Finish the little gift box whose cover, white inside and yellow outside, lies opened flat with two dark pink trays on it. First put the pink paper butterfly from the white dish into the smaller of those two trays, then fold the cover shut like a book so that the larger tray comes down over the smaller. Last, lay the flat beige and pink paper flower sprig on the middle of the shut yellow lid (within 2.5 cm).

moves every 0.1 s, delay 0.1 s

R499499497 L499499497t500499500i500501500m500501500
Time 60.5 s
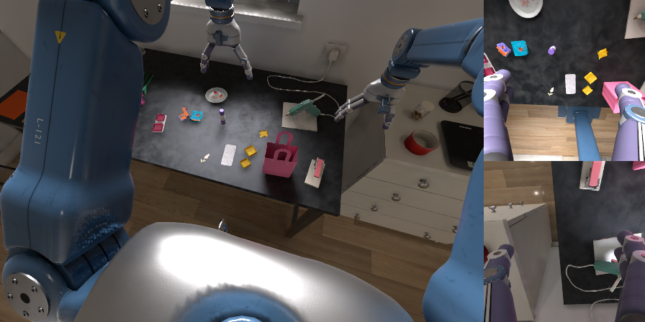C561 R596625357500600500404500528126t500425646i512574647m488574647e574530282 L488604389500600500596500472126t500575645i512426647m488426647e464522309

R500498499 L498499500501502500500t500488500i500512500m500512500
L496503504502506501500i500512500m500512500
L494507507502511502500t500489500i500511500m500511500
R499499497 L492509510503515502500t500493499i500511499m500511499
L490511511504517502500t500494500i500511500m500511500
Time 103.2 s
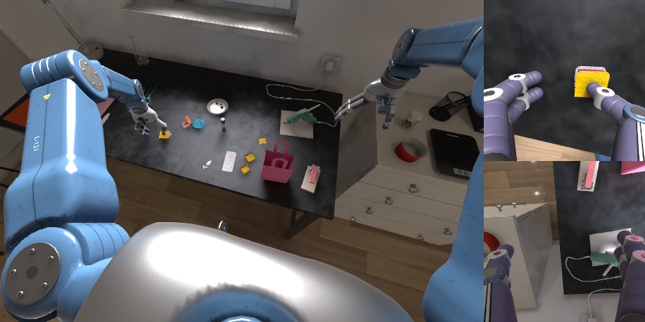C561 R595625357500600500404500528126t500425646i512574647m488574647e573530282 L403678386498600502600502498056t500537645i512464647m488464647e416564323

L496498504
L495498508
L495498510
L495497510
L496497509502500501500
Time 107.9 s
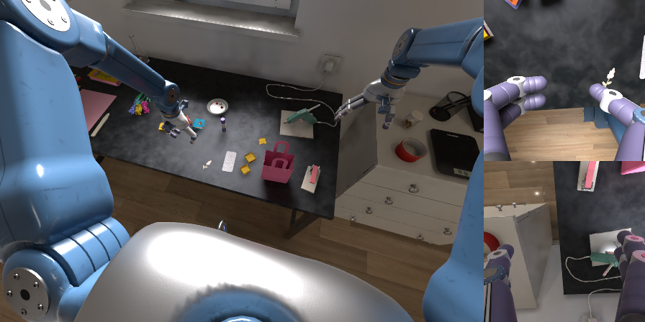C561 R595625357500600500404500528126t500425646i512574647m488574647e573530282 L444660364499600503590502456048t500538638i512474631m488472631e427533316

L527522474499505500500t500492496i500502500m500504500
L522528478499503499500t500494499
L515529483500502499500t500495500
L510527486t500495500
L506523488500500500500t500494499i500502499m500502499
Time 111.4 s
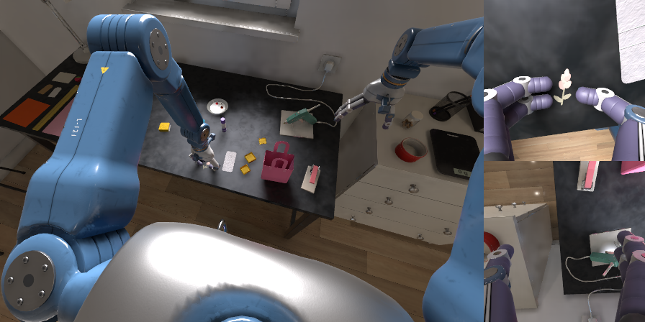C561 R596625357500600500404500528126t500425646i512574647m488574647e573530282 L463687349500600500586500448026t500522629i512479630m488479630e454549325

L497499497
hold
hold
L497500497
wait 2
Lt500495501i500505501m500504501
Lt500495500
Lm500505500
Lt500497500i500505500m500505500
L496499497i500505500m500505500
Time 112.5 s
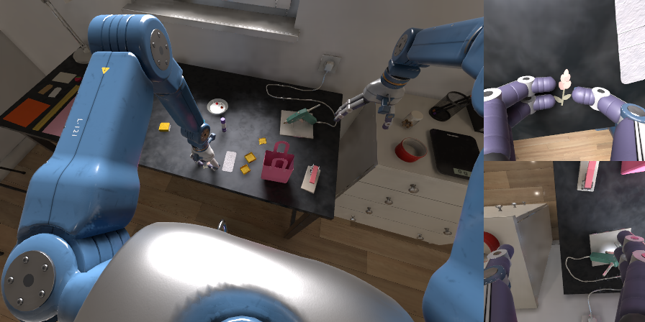C561 R596625357500600500404500528126t500425646i512574647m488574647e573530282 L463687349500600500586500448017t500517629i512483631m488483630e454549325

Lt500498500i500505500m500505500
Lt500503500i500505500m500499500
Li500505500
L497500497i500505500
Li500505500
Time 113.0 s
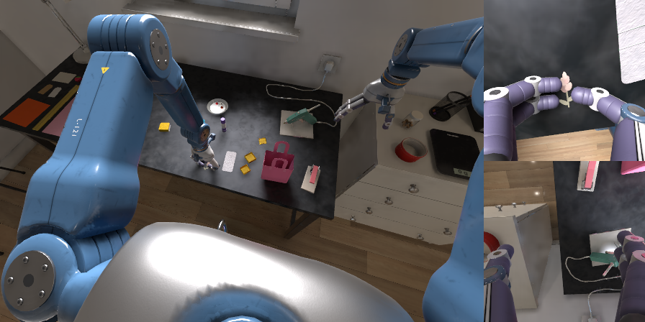C561 R596625357500600500404500528126t500425646i512574647m488574647e573530282 L463687349500600500586500448012t500517629i512489630m488487630e454549325

Li500504500
L496499498t500497500i500499500m500501500
Lt500495499i500500499m500503499
hold
L497500497i500502499
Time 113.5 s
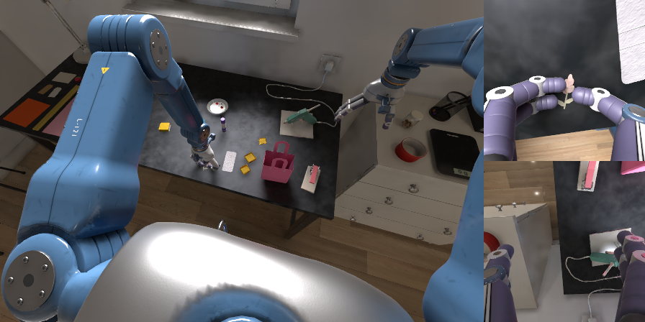C561 R595625357500600500404500528126t500425646i512574647m488574647e573530282 L463687349500600500586500448010t500517629i512493630m488486630e454549325

Li500503499
Li500503499
hold
L496499497
hold
L497500497
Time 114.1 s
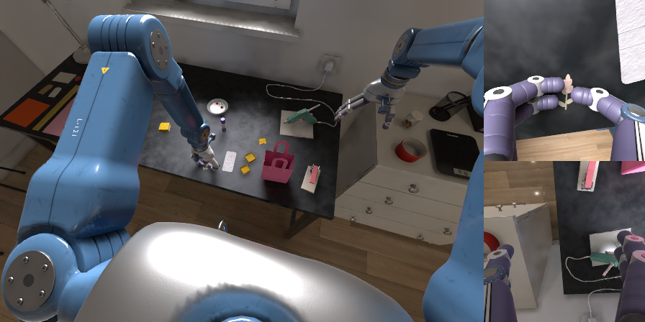C561 R596625357500600500404500528126t500425646i512574647m488574647e573530282 L463687349500600500586500448010t500516629i512492630m488486630e454549325

hold
hold
L497497498
L496495497
L496493497t500496499i500504498m500502500
L496491497
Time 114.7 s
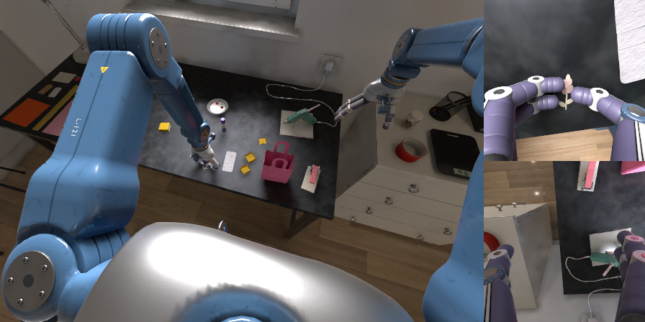C561 R596625357500600500404500528126t500425646i512574647m488574647e573530282 L463686349500600500586500448010t500516629i512492630m488486630e454548325

L497487497
L497485497
L496483497
L496482498
L496485498
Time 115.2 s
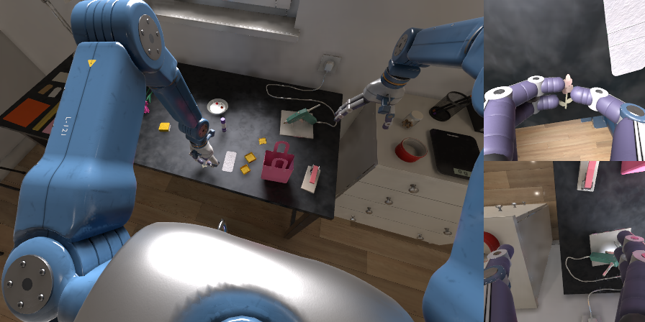C561 R595625357500600500404500528126t500425646i512574647m488574647e573530282 L463680349500600500586500448010t500516630i512492630m488487631e452543323

L496491497
hold
hold
hold
hold
L491494502
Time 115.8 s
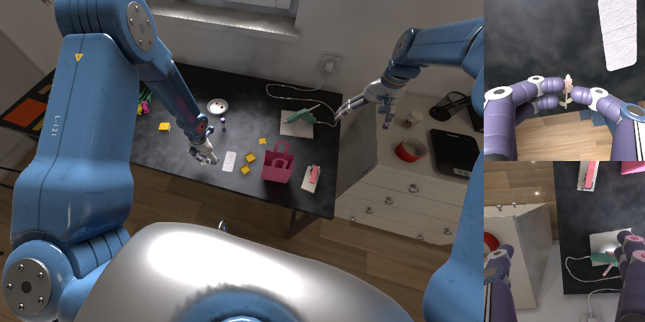C561 R596625357500600500404500528126t500425646i512574647m488574647e573530282 L463676349500600500586500448010t500516630i512492630m488487631e451539321

L485490508501500501500
L477488515
L471487520
L466488525
L462491529501500501500
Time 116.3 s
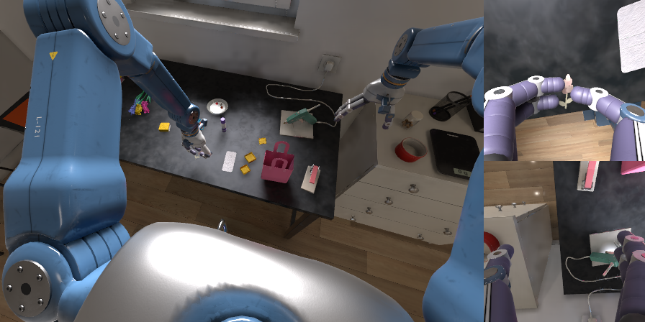C561 R595625357500600500404500528126t500425646i512574647m488574647e573530282 L457672355500600500586500448010t500516630i512492630m488487631e441538321

L461495531
L460497532
L460498531501499502500
L461498531502499502500
L462499531
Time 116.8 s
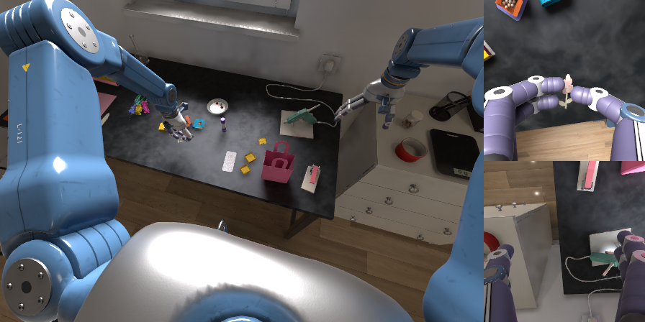C561 R596625357500600500404500528126t500425646i512574647m488574647e574530282 L436669374500600501586501448010t500516630i512492630m488487631e427544321

L463500530
L465504528
L467507525
L473509519t500496497
L478510513
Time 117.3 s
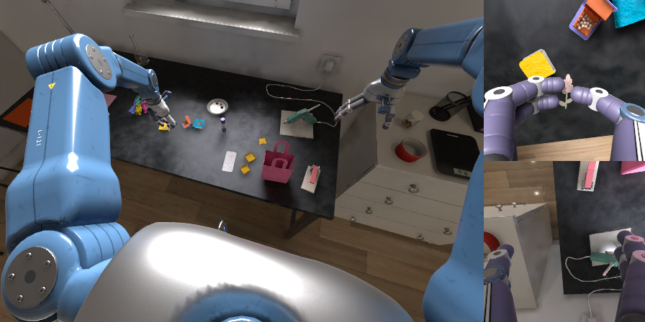C561 R596625357500600500404500528126t500425646i512574647m488574647e573530282 L418671390499600502586501449010t500516630i512492630m488487631e424560325

L484509507
L490506500
L494502496
L497498494
hold
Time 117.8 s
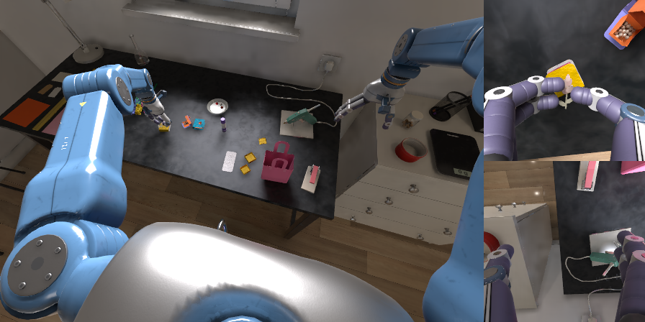C561 R596625357500600500404500528126t500425646i512574647m488574647e573530282 L410677397499600502586501448010t500516630i512492631m488487631e425574326

hold
hold
hold
L498502491501499500500
L498508490502499501500
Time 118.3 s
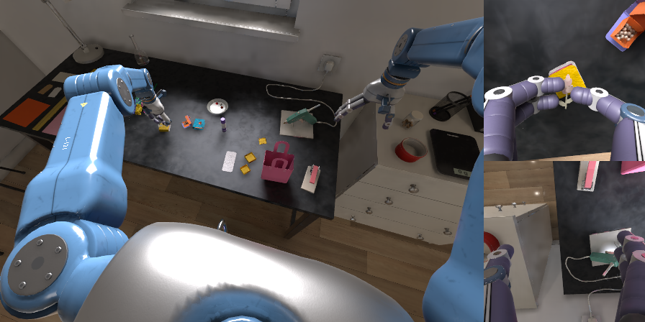C561 R596625357500600500404500528126t500425646i512574647m488574647e573530282 L410677398499600503586502448010t500516630i512492631m488487631e425574326

L499508490
L499505492
L499501492501500500500
hold
L499496492
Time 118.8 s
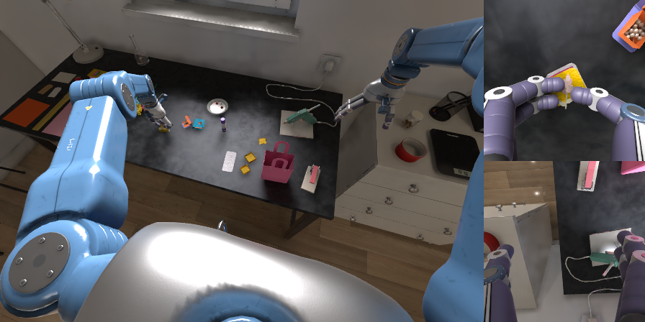C561 R595625357500600500404500528126t500425646i512574647m488574647e573530282 L409682398499600504586503449010t500516630i512492631m488487631e425577326

hold
hold
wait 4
L500496491
hold
hold
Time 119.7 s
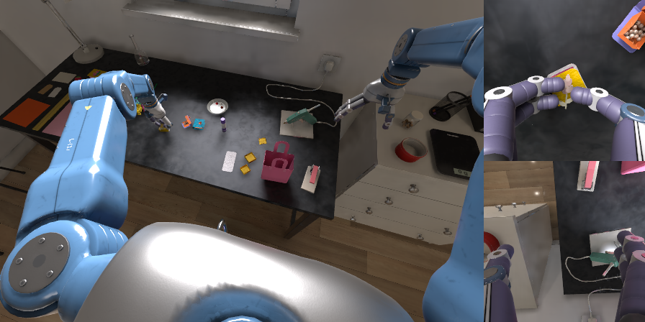C561 R596625357500600500404500528126t500425646i512574647m488574647e573530282 L409682398499600505586503449010t500516630i512492631m488487631e425577326

hold
Lt500498499i500502499m500501500
L499496491t500501500i500501500m500501500
Lt500502500i500498500m500498500
Lt500505500i500495500m500495500
Lt500510500i500485500m500489500
